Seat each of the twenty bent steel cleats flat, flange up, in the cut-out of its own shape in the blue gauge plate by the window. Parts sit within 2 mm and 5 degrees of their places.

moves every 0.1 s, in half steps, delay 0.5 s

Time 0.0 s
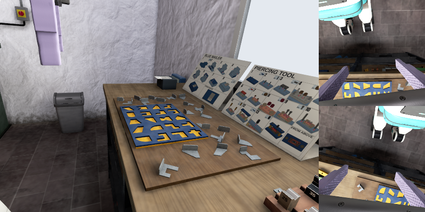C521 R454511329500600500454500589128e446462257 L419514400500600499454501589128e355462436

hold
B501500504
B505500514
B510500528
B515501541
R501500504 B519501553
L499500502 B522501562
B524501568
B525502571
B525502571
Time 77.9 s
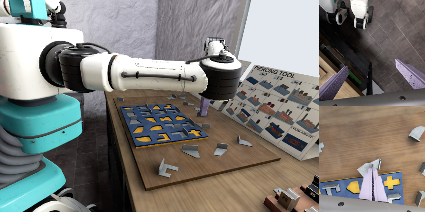C521 R544570419501600500515500401001e533516347 L379544481500600500402500521128e306486468

hold
hold
hold
R499506498500498500500
R499514498
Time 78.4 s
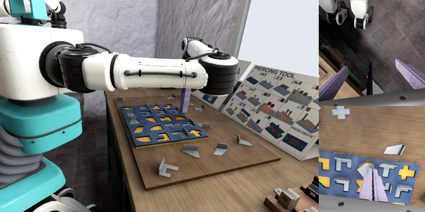C521 R530572425500600499534500406001e533516351 L379544481500600500402500521128e306486468

R500520500
R500520500
R500518500
R502516499
R502510499
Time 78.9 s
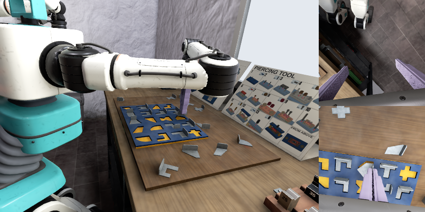C521 R530574425500600500535500406001e533517350 L379544480500600500402500521128e306486468

R500506500
hold
hold
R500500500500500500523
hold
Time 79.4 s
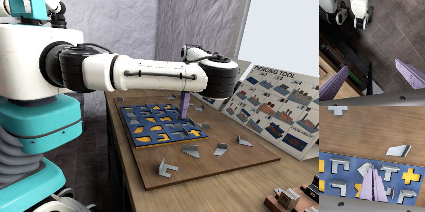C521 R530579425500600499535500406001e533518350 L379544481500600500402500521128e306486468

hold
hold
hold
hold
R500492500
R502480499
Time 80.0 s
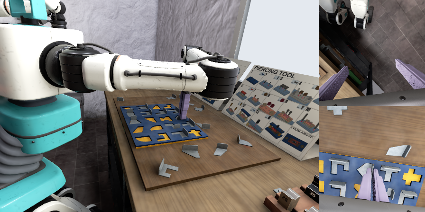C521 R530579425500600500535500406024e533518350 L379544480500600500402500521128e306486468

R506470498500502500500
R514466492500506500500
R536478478500512500500
R559492466500520500500
R576498457500528500500
R582500456500530500500
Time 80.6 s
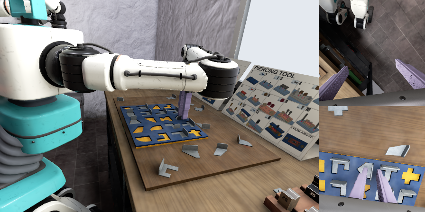C521 R531576424500600500535500406024e533518350 L379544481500600500402500521128e306486468

R567506464499524498500
R545512474499516498500
R521514486
R507512496e497492495
R502506499e499492498
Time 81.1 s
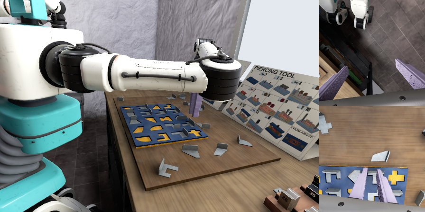C521 R545572416499600500517500401024e533518343 L379544480500600500402500521128e306486468

R500500500500502500500
hold
R500500500500500500500
R500502500
R501512502
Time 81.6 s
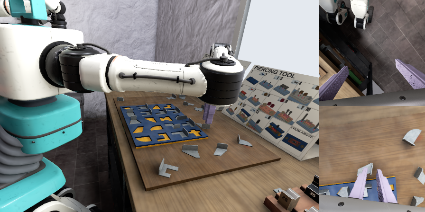C521 R554575411500600500507500400024e532517340 L379544480500600500402500521128e306486468

R501522502
R500524500
R499522498
R500512500
hold
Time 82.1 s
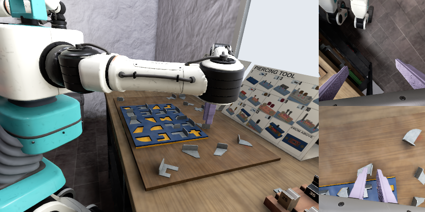C521 R554576412500600500507500400024e532518340 L379544480500600500402500521128e306486468

hold
R498500501500500500476
hold
R500500500
hold
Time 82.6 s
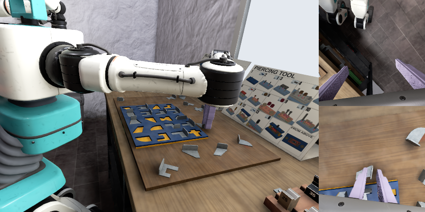C521 R554580411500600500507500400024e532519340 L379544481500600500402500521128e306486468

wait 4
R500492500
R500480500
R500462500
R497452503500504500500
R482462509500516500500
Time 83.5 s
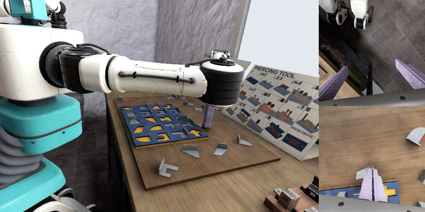C521 R554580412500600500507500400001e532519340 L379544480500600500402500521128e306486468

R464480513500532500500
R440492524500556500500
R418498534500578500500
R403500540500588500500
R399500541501592502500e504488538
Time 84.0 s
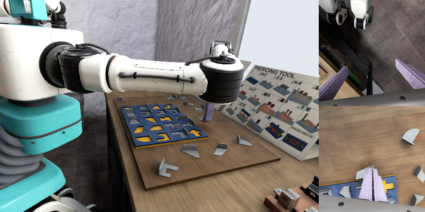C521 R552571412500600500501500400001e532517341 L379544480500600500402500521128e306486468

R399500541501594502500
R400500543501596502500
R399502541501596502500
R401500540501596502500
R399500541501596502500
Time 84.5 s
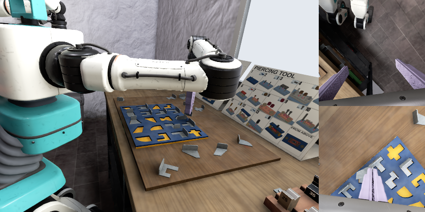C521 R529570422501600500435500424001e533516348 L379544481500600500402500521128e306486468

R399500541501596502500e487482578
R398500543501596502500e481478584
R398498543501598502500e473480588
R399500541501596502500e467484587
R405500539502592501500e462484582
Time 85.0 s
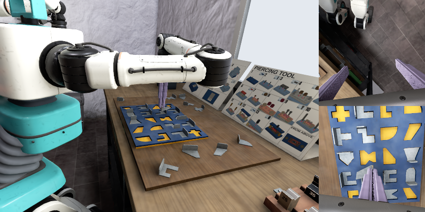C521 R501570433501600500400501504001e533514366 L379544480500600500402500521128e306486468

R422502533502576501500e465486565
R446506522501552502500
R470510512501530502500
R487510505501514502500
R496506501
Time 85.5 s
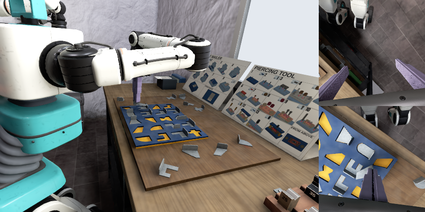C521 R473570445501600500442501581001e524508390 L379544481500600500402500521128e306486468

hold
R502500499
hold
hold
R500504500
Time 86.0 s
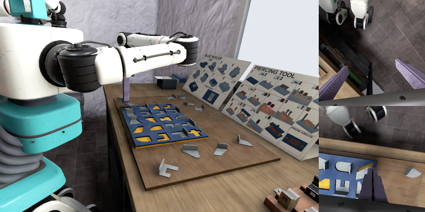C521 R465572448500600500466500594001e520507397 L379544480500600500402500521128e306486468

R500512500
R500518500
R500520500
R500520500
R501516502
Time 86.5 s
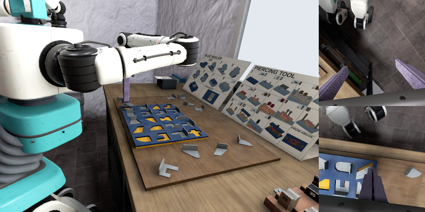C521 R465573448500600500466500594001e520508397 L379544480500600500402500521128e306486468

R500512500
R500508500
R500504500
hold
hold
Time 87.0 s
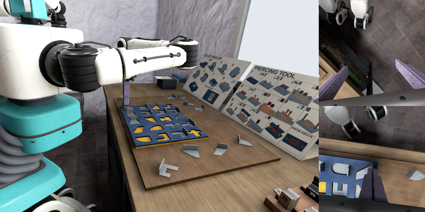C521 R465578448500600500466500594001e521510397 L379544481500600500402500521128e306486468

R500502500500498500523
hold
R500502500500500500500
hold
hold
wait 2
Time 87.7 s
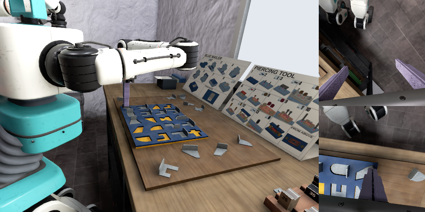C521 R465579448500600500465500594001e521511397 L379544480500600500402500521128e306486468

hold
R500490500
R500480500
R498470507500504500500
R492466517500508500500
R480476542500520500500
R468492566500534500500
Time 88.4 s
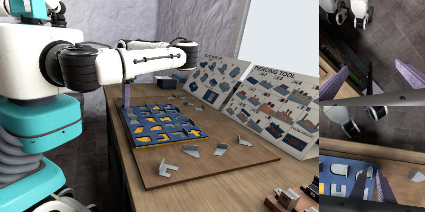C521 R465578448500600500465500594024e521511397 L379544481500600500402500521128e306486468

R460500585500542500500e441488565
R457502590502544499500
R465504573502536499500
R476512550502526499500
R489514528502514499500
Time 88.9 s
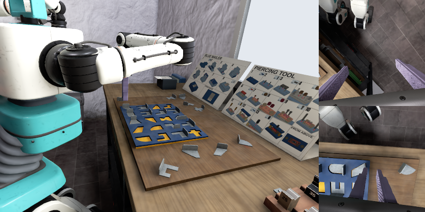C521 R461572457500600500480500598024e515508405 L379544480500600500402500521128e306486468

R497512511
hold
R500502500
hold
hold
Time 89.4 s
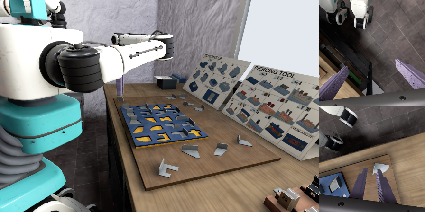C521 R453574474500600499509501600024e501507417 L379544481500600500402500521128e306486468

R500512500500502500500
R500522500
R499526498
R500522500
R500512500
hold
